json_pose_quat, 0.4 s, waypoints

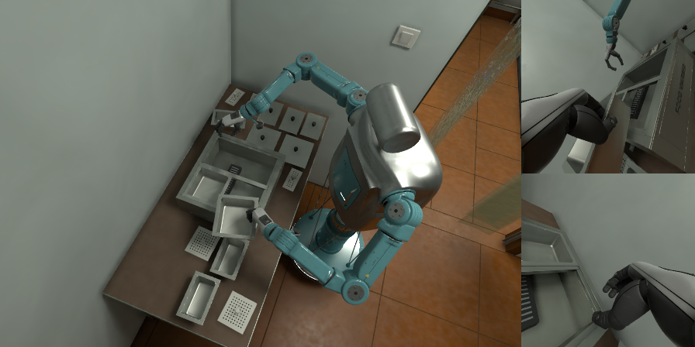R 580 -335 207, 21 0 -98, 98 0 21, 39, tips 15 20 124, 21 74 126, 4 74 125. L 523 99 204, 29 -28 -92, -36 85 -37, 0, tips 26 -54 115, 17 -60 123, 4 -48 116. Base. Camera 663 600 1426, -14 -50 -86, -98 16 7
{"right": {"position": [0.580, -0.335, 0.207], "rotation": [0.074, 0.702, 0.705, 0.074], "gripper": 0.039, "thumb": [0.015, 0.020, 0.124], "index": [0.021, 0.074, 0.126], "middle": [0.004, 0.074, 0.125]}, "left": {"position": [0.523, 0.099, 0.204], "rotation": [0.114, -0.211, 0.956, -0.171], "gripper": 0.000, "thumb": [0.026, -0.054, 0.115], "index": [0.017, -0.060, 0.123], "middle": [0.004, -0.048, 0.116]}, "base": [0.000, 0.000, 0.000]}

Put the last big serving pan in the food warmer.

{"right": {"gripper": 0.038, "index": [0.022, 0.074, 0.126]}, "left": {"position": [0.485, -0.002, 0.198], "rotation": [0.112, -0.080, 0.974, -0.178], "thumb": [0.016, -0.076, 0.099], "index": [0.020, -0.040, 0.114], "middle": [0.006, -0.037, 0.108]}}
